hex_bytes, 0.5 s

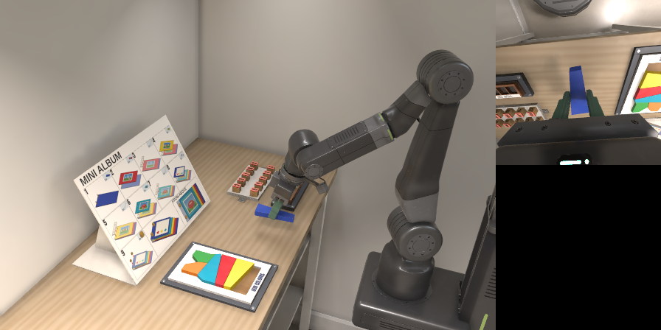R 114 822 1229, -27 96 12, -36 1 -93, 30. Base. Camera 906, 2 48 87, 100 -5 0

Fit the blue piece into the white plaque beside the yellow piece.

825C1173B6577C71A2D08800800800
